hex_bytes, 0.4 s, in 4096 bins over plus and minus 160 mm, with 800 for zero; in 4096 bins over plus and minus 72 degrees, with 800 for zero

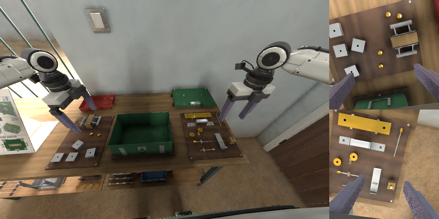R 299 372 317, 0 100 0, 99 0 10, 84. L -362 389 323, 2 100 -2, 2 2 100, 128. Base. Head -6 46. Camera 1322, 0 72 70, 100 0 0

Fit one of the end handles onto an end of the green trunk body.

7FF8067FA8008008005877D289D7A57E8857791000800800800800800
